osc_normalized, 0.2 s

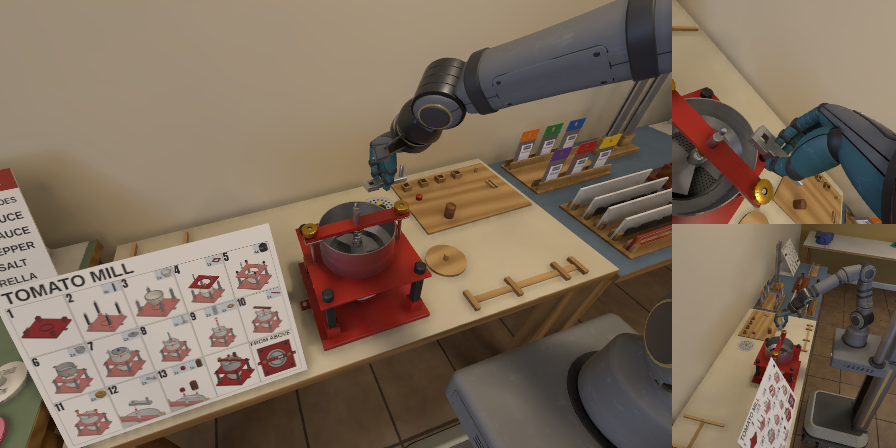R 475 163 1068, 0 1 -100, 100 9 0, 12, tips 12 27 105, 18 52 105, 3 51 106. Base. Camera 40 370 1409, 71 -18 -68, -30 -95 -6

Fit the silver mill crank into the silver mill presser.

[-0.047, 0.087, -0.014, 0.000, 0.000, 0.000, 1.00, 0.000, 0.000, 0.000, 0.000, 0.000, 0.000, 0.000, 0.000, 0.000, 0.000, 0.000, 0.000]
